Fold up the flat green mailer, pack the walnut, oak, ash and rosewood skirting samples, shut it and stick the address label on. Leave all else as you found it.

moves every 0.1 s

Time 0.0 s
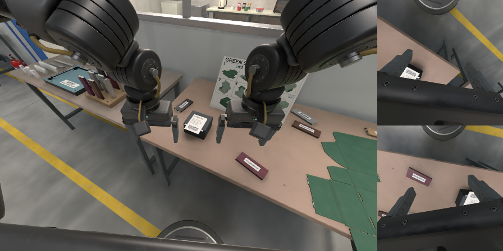C548 R536580306500600500400500507110e597499301 L474583310500600500400500506110e414496312 E504548

hold
R500497500 L500497500
R500490500e500490500 L500490500e500490500
R500482499e500482501 L500482500e500482501
R500478499e500478501 L500478499e500478501
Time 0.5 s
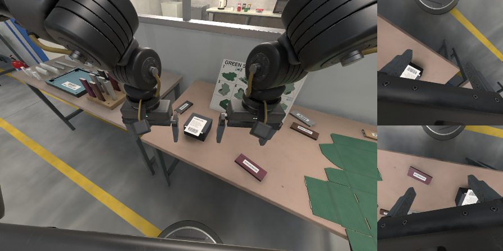C548 R536580306500600500400500507110e597499301 L474583310500600500400500506110e414496311 E504548

R500481499e500480501 L500481499e500480501
R500487500e500486501 L500487500e500486500
hold
hold
hold
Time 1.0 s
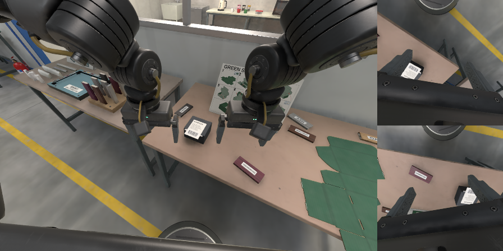C548 R536580306500600500400500507110e597499301 L474583310500600500400500506110e414496312 E504548

hold
hold
B500500501
L500500500 B500500506
B500500515
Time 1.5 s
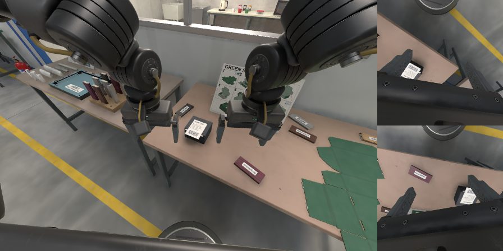C548 R536580306500600500400500507110e596499301 L474583310500600500400500506110e414496312 E504548

B500500525
R498500500 B500500534
L498500500 B500500542
B500500548
L499500499 B500500555
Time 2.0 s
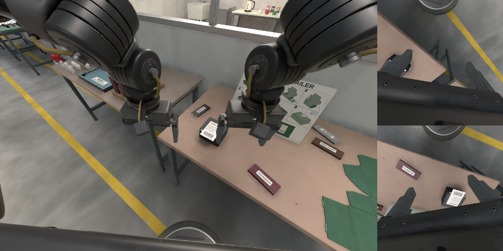C548 R535580306500600500400500507110e598499299 L474583310500600500400500506110e416496313 E504548

B500500561
R499500500 B500500568
B500500572
B500500576
L499500500 B500500578
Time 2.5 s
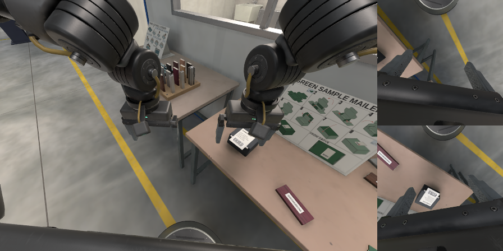C548 R535580306500600500400500507110e599499299 L474583310500600500400500506110e417496314 E504548

B500500581
B500500582
B500500581
B500500582
B500500580
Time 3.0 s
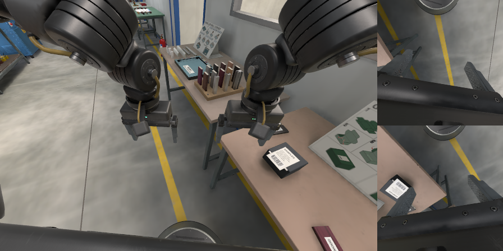C548 R535580306500600500400500507110e599499299 L474583310500600500400500506110e417496314 E504548

B500500577
B500500573
B500500567
B500500562
B500500555
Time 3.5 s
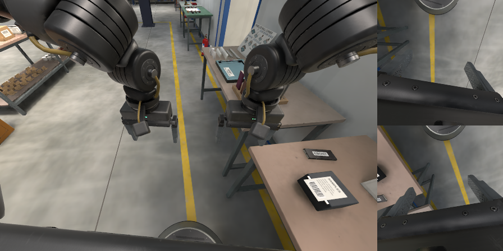C548 R535580306500600500400500507110e598499300 L474583310500600500400500506110e416496313 E504548

B500500548
B500500541
L501499500 B500500532
B500500524
R502500499 B500500515
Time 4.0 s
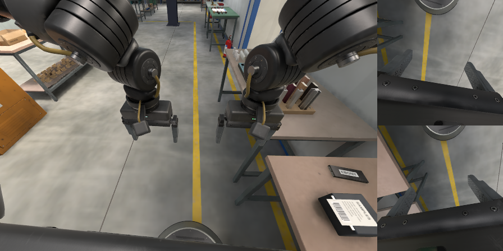C548 R535580306500600500400500507110e596499302 L474583310500600500400500506110e414496311 E504548

L502500500 B500500507
B497500501
B490500499
R500499499 B482500499
L499499496 B475500500
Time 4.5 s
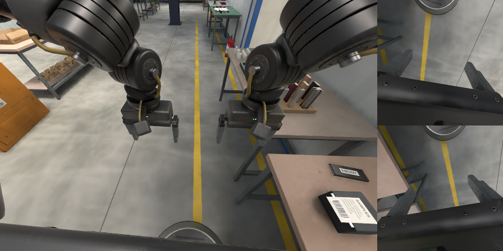C548 R535580306500600500400500507110e596499302 L474583310500600500400500506110e414496312 E504548

B469500500
B462500500
B455500500
B450500500
B444500500
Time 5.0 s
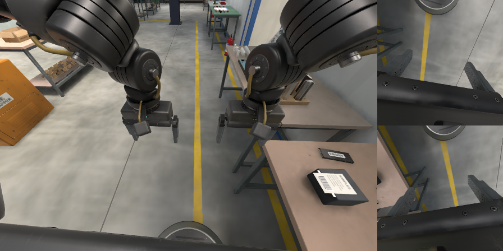C548 R535580306500600500400500507110e597499304 L474583310500600500400500506110e414496314 E504548

B440500500
B435500500
B433500500
B430500500
B430500500
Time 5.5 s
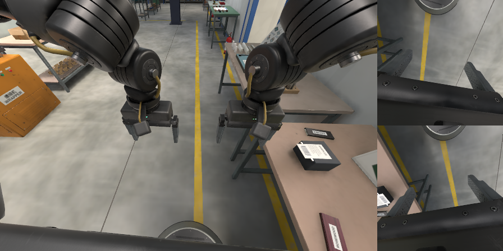C548 R535580306500600500400500507110e597499305 L474583310500600500400500506110e414496316 E504548

B428500500
B429500500
B429500500
B430500500
B434500500
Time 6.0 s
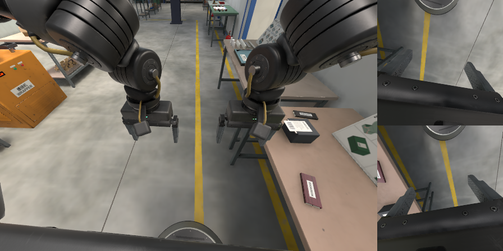C548 R535580306500600500400500507110e597499306 L474583310500600500400500506110e414496316 E504548

B437500500
B440500500
B444500500
B450500500
L500500501 B455500500
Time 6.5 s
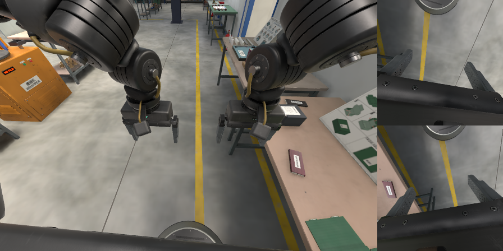C548 R535580306500600500400500507110e597499305 L474583310500600500400500506110e414496315 E504548

B462500500
B469500500
B476500500
B483500500
B491500500
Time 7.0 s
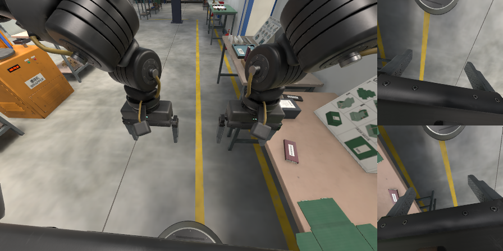C548 R536580306500600500400500507110e597499303 L474583310500600500400500506110e414496313 E504548

B498500499
B501500494
B501500486
B500500478
B500500471
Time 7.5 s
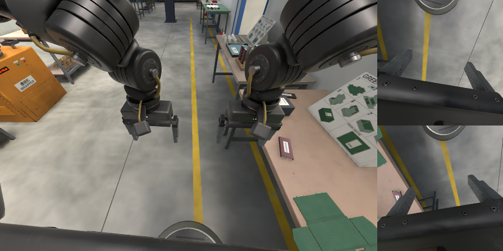C548 R536580306500600500400500507110e596499302 L474583310500600500400500506110e413496310 E504548

B500500464
R501500499 L501500500 B500500457
B500500452
B500500445
B500500439
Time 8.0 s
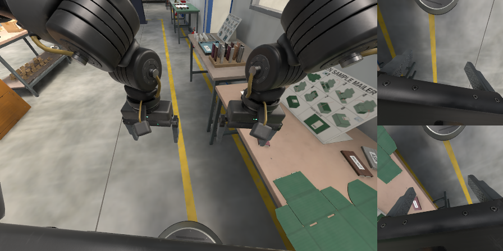C548 R536580306500600500400500507110e595499303 L475583310500600500400500506110e412496309 E504548

R501500499 L501499499 B500500434
B500500430
R501500500 L501500500 B500500426
B500500422
B500500420
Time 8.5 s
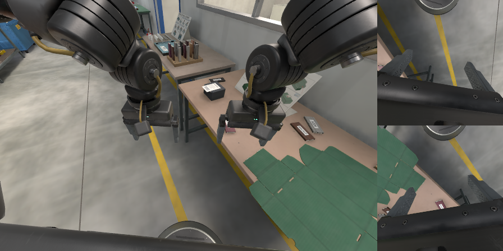C548 R536580306500600500400500507110e594499304 L475583310500600500400500506110e412496309 E504548

B500500418
B500500417
B500500415
B500500416
B500500417
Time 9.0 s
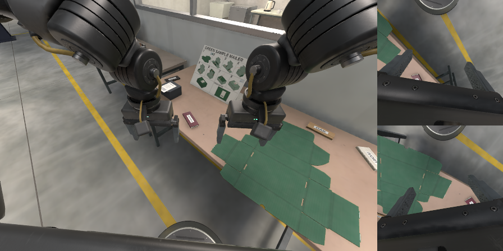C548 R536580306500600500400500507110e597499301 L475583310500600500400500506110e415496312 E504548

B500500419
B500500421
B500500423
B500500427
B500500430
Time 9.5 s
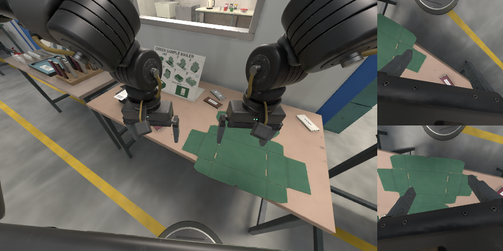C548 R536580306500600500400500507110e595499304 L475583310500600500400500506110e412496309 E504548

B500500434
B500500440
B500500446
B500500452
B500500458
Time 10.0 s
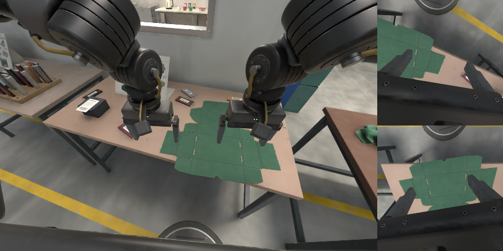C548 R536580306500600500400500507110e595499303 L475583310500600500400500506110e413496310 E504548

L499500500 B500500465
R499500500 B500500472
B500500480
B500500487
L498500499
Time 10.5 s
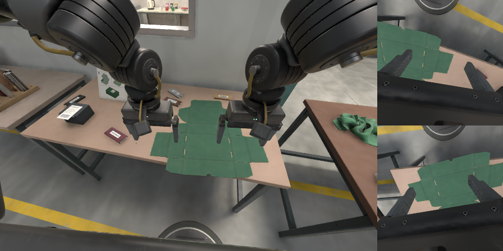C548 R536580306500600500400500507110e596499302 L475583310500600500400500506110e414496311 E504548

R499500500
hold
hold
hold
hold
E497500
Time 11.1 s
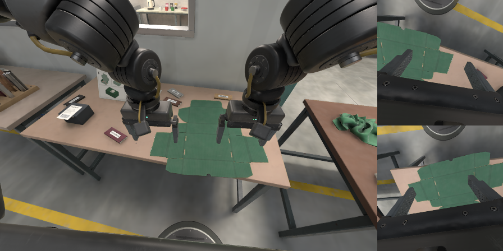C548 R536580306500600500400500507110e596499302 L474583310500600500400500506110e414496312 E504548

E490501
E484502
hold
hold
hold
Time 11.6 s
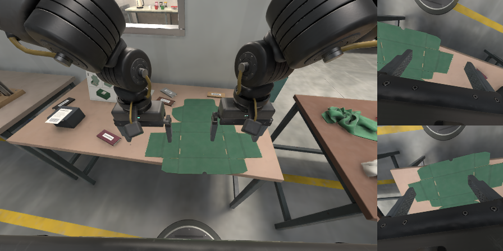C548 R531580308500600500400500501110e592499307 L470583309500600500400500501110e409496307 E501548

hold
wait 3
R503505506500508501460e504499498 L500504506500492499460
R507510513500516501460e508500497 L499509513500484499460
R512515520500524502460e511502497 L498515519500476498460
R514518525500530503460e514506498 L498518524500470497460
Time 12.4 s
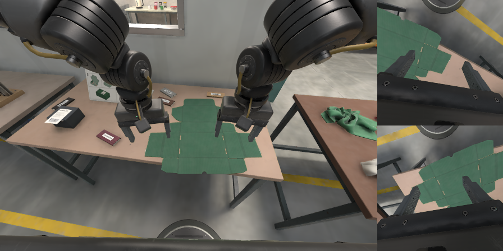C548 R534584313498600500402498522082e595499307 L469587313502600500402502479092e408499309 E501548

R515520527500533503460e516513502 L498519527500467497460
R515521527500534503460e516519505 L498519527500466497460
R515520526500533503460e516520505 L499519526500466497460
R515520526500533503461e514520505 L498520526500467497460
R515520527501533503500 L498519527501467497460
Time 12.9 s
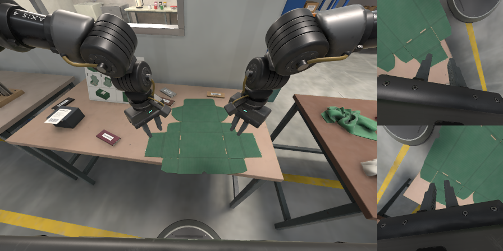C548 R542595327493600502434494575010e603508309 L468597328507600502433506426026e406510314 E501548

R515520527501533503500 L498519526501467497500
R515520526500533502500 L498519526500467497500
R516520526500533502500 L497519527500467497500
R515520527501532503500 L497519527500467497500
R515520527501533503500 L497519526501467497500
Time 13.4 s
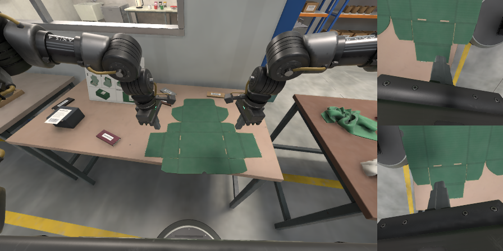C548 R550606342491599507490492599000e609520311 L467608342509599507490508401000e405521319 E501548

R516520527500533503500 L498519526501467497500
R516520526500532503500e504515504 L498518526500467497500e505515506
R516520527500533503500 L497519527500466497500
R516519527501533502500 L497519527501467497500
R516520526501533502500 L497519526500467497500
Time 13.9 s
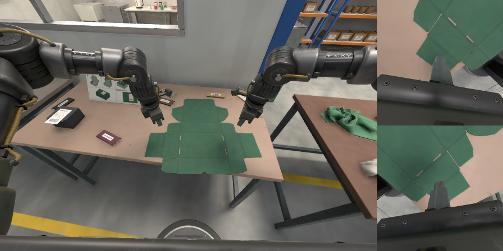C548 R558617357492599512550494586000e610530314 L465618357508599513550507414000e407531323 E501548

R515520527500533503500 L497519526500467497500
R516520527500533503500 L497519526500467497500
R516520526501533503500 L497519526501467497500
R516520526501533503500 L497519526501467498500
R515519525500532502500 L496518526500468498500
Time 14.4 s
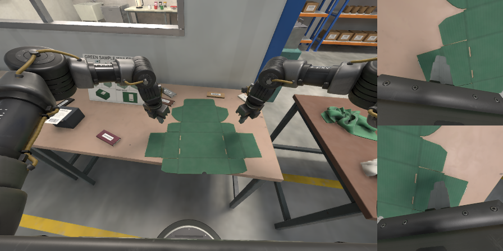C548 R567628371495599516592498540000e609540317 L463629371504599516592503460000e413542326 E501548

R513516521500526502500 L497515521500473498500
R510512516501520501500 L497511515501480498500
R505506508501511501500 L499505508501489499500
hold
hold
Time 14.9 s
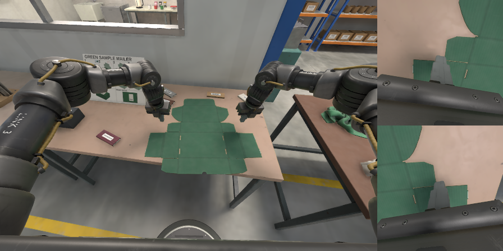C548 R571634378498598517599500510000e606546319 L462634378502598517600500490000e418547328 E501548

L500500499
R500502501 L500502500
R500511502497500499500 L500512502497500500500
R501523502494500499500 L500523503495500500500
R500533502493500499500 L501533503493501501500
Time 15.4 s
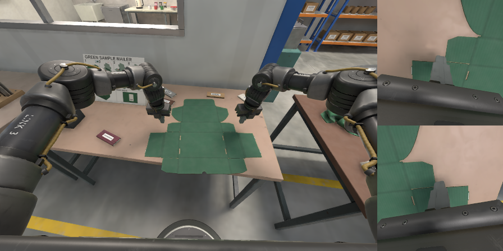C548 R571639379499599513599500511000e602549321 L462639379501599514600500490000e421550329 E501548

R500536503492500499500 L501536504492501501500
R500531502493500499500 L502531503493500501500
R500524500494500499500 L502524501494500501500
R499515499496500500500 L501516500496500501500
R499509499498500500500 L501510500498500500500
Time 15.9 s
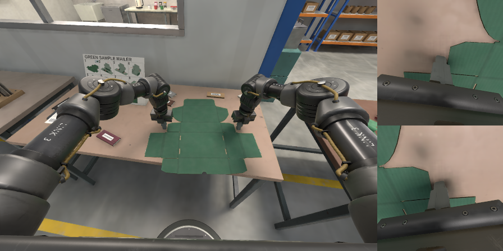C548 R571652380500600502599500510000e589559326 L463652380500600502599500489000e436561330 E501548

R499510499 L501511500498500500500
R499510499498500500500
hold
hold
R493507500 L506507499
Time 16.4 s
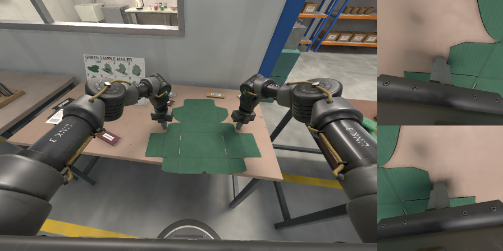C548 R571652381500600501599500510000e587559327 L463652381500600500599500489000e438561330 E501548

R489503500 L511503499
R488498499 L512498499
R492493500501500501500 L508493500501500499500
R494488500506500501500 L506488500506500499500
R493484499512500502500 L507484499512500498500
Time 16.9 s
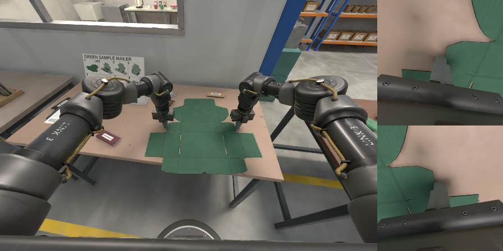C548 R569650379501600503600498510000e589557324 L465650379498600503600502490000e436559329 E501548

R491483499515503503500e538485489 L509483498515497497500
R489484500516507503500 L511484498516494497500
R487486500517508502500 L513486499517492497500
R485486500516508502500 L515486500516492497500e488493499
R483486500510505502500 L517486500510496497500e499490501
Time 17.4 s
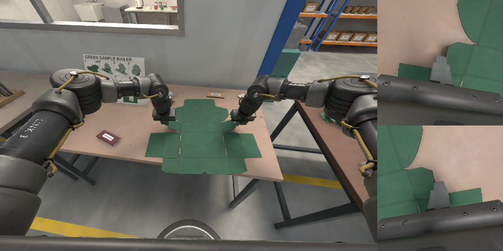C548 R567643379502596529600498499000e605552320 L468643380498596529600502501000e422554329 E501548

R480487500 L520486499504499498500e508492501
R477490501 L523490499e516494502
R473495501500498502500 L527495500499501498500e518499501
R469501501500496504500 L531501500499503496500e516505501
R465504500500495507500 L535504499500505494500e513507501
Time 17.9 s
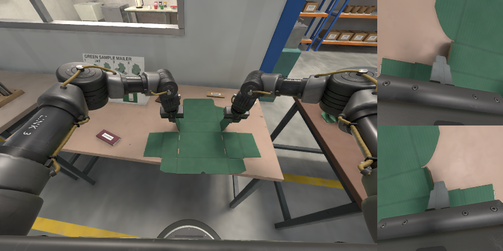C548 R554637379500594534600501498000e600549321 L480637379500594534600499502000e429551329 E501548

R464509499500496507500 L535510498501505493500e513510500
R466515500501497505500 L533516499501503494500
R473523500 L527522500500501497500
R480526501500500500500 L521524501500500500500
R489521501 L513520500500500502500
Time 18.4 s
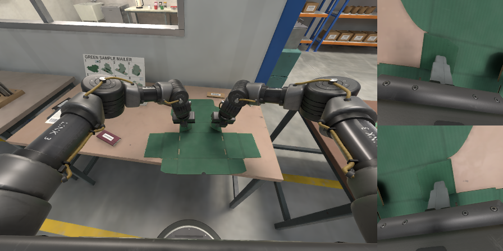C548 R539645379492594534600508503000e591558325 L495646379509594534600492497000e440560329 E501548

R494514500500501499500 L506514499
R498508499 L501508499
hold
R502498500499499501500 L497499500499500499500
R506488499499498503500 L493489499499501497500
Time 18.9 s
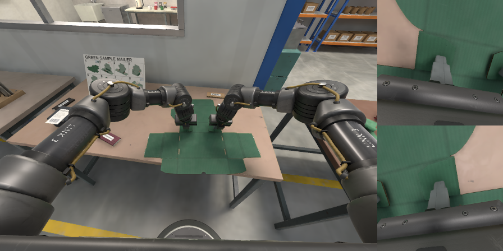C548 R537649379493594534600507502000e589560325 L497649379508594534600493497000e442561329 E501548

R513474495497498504500 L487475495497501496500
R516466486494499504500 L483466487495501497500
R518470474491500502500 L481471475491501499500
R520480465489500500500 L479480466488500500500
R522492459488501498500 L477492459487499502500
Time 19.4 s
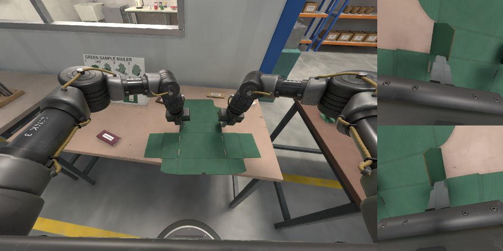C548 R546636370488597523599512502000e602550321 L488636370512597523599488497000e427552329 E501548

R524503454487502497500 L475503454488498503500
R525510452489503497500e521500489 L474510452489497504500e480492498
R526514452491503496500e522502488 L473515452491496504500e482493498
R526516453492503496500e521507488 L473516454492496504500e481502497
R525518454492504497500e521509487 L473518454492497503500
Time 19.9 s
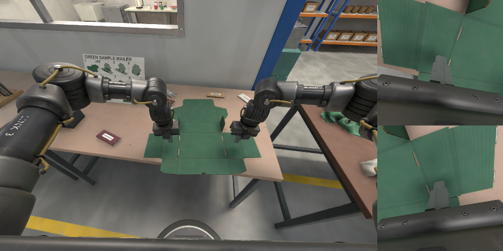C548 R559640345494600506600506496000e613550315 L475640345506600506600494504000e416551328 E501548

R524518455493504497500 L473518455492497503500
R524517456493503497500 L475517457493496503500
R520514463494502497500e514502490 L479514463494497503500e491500498
R515510472496502498500e509495493 L484510472496498503500
R508505486e504496498 L491505486
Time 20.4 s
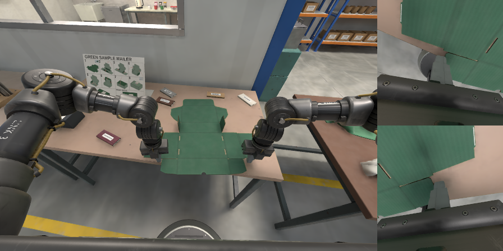C548 R571648324499600496599500490000e622553309 L463648324501600496599500510000e408553326 E501548

R502501496 L497502496499500500500
R500500500499500500500
hold
hold
hold
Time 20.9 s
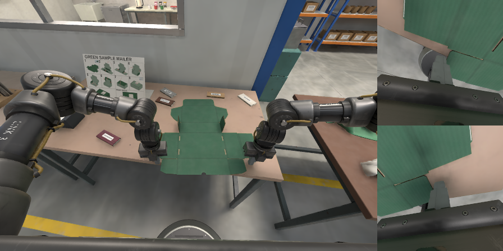C548 R572649323499600494599500489000e623553308 L462649323501600495599500510000e407554325 E501548

hold
R498505499503500499500 L500505498503499501500
R496510499506499499500 L499510496506499501500
R497510499 L500510497
R498507500 L501507499
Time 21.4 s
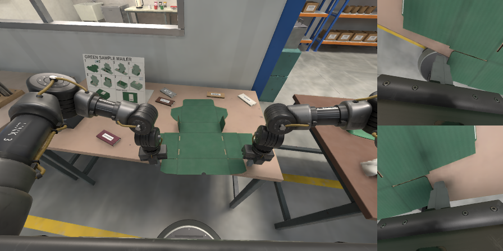C548 R571652323500600500600500490000e622555309 L462652322500600500599500511000e408556326 E501548

R494504500 L505504500
R489502500 L510502500
R490498500 L511498500
R495493501 L507493500499500499500
R495488501495500502500 L506488500494500498500
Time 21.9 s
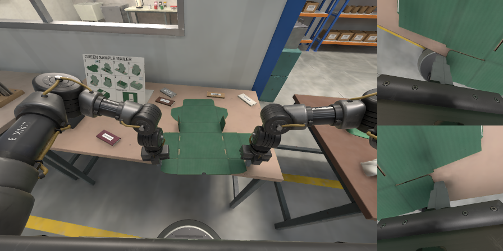C548 R569652322501600500600499490000e620555310 L464652322498600500599502511000e411556326 E501548

R493485499489500503500 L507485500489501497500
R490484500485497503500 L508485501485504497500
R489485501484493503500e480484513 L510485501484507497500e510486502
R487486502483491502500e472480517 L513486501483509497500e518481505
R486487502484491502500e470484517 L515486501484508498500
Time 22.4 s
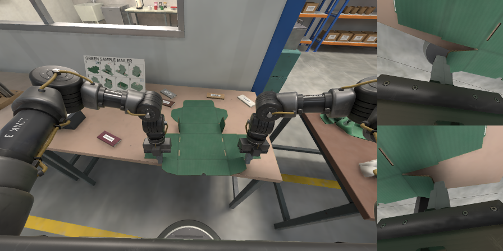C548 R566645323502597474600498499000e612549316 L467645322499597474600502501000e414550327 E501548

R484487501490495502500 L516487500490505498500
R481486502e485488506 L519486501497502498500
R478490501e483486506 L523490500
R474495501 L527494500500500498500
R470501501499503504500 L530500501499497496500
